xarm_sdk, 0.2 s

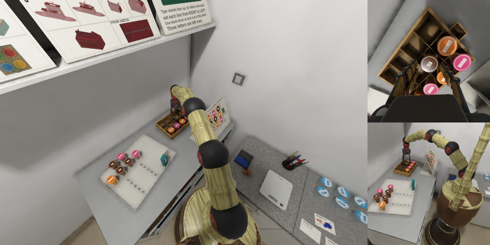R 831 -24 927, -1 2 -100, -30 -96 -1, 65. Base. Camera 58 166 1752, 62 -21 -76, -32 -95 0
arm.set_servo_cartesian([831.4, -23.5, 927.3, -179.2, 0.7, -17.2])
arm.set_gripper_position(419)
base.move(0.0, 0.0, 0.0)

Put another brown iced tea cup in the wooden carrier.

arm.set_servo_cartesian([819.0, -0.8, 973.7, -179.3, 0.7, -17.2])
